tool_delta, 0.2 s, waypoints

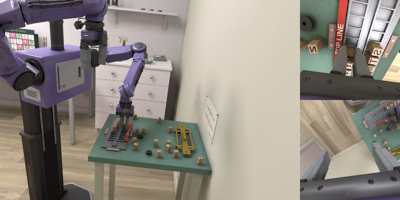R -192 214 842, 0 100 0, 40 0 92, 94. L -85 625 1118, 0 100 0, -100 0 6, 18. Base. Camera 666, 4 38 93, 100 -10 0

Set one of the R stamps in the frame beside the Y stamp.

R501500501 L500500504500500499513 B500500501
